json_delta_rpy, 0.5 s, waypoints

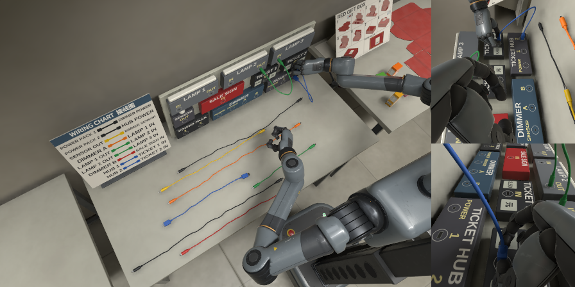R 764 -126 150, 82 14 -55, -1 97 23, 5, tips 17 30 107, 25 59 108, 6 45 63, -14 43 56. L 492 175 168, 74 26 -62, -48 85 -22, 14, tips 18 -25 107, 26 -68 109, 6 -44 75, -13 -40 66. Base. Camera 95 638 1279, 38 -19 -90, -45 -89 0

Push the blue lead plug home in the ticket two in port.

{"right": {"position": {"x": 8.5, "y": 0.8, "z": -0.1}, "rotation": {"roll": 0.0, "pitch": 0.4, "yaw": 0.7}, "grip": 0.00, "thumb": {"thumb_x": 3.8, "thumb_y": 21.3, "thumb_z": -10.8}, "index": {"index_x": -1.0, "index_y": -20.0, "index_z": -14.6}, "middle": {"middle_x": 0.0, "middle_y": -0.5, "middle_z": 0.2}, "ring": {"ring_x": 0.3, "ring_y": -1.1, "ring_z": 1.0}}, "left": {"position": {"x": 0.6, "y": 0.1, "z": -0.4}, "rotation": {"roll": 0.0, "pitch": 0.1, "yaw": 0.0}, "grip": 0.16, "thumb": {"thumb_x": -0.9, "thumb_y": 0.7, "thumb_z": 0.3}, "index": {"index_x": 0.4, "index_y": -0.6, "index_z": 0.0}, "middle": {"middle_x": 0.0, "middle_y": 0.0, "middle_z": -0.5}, "ring": {"ring_x": -0.2, "ring_y": -0.3, "ring_z": -0.9}}}
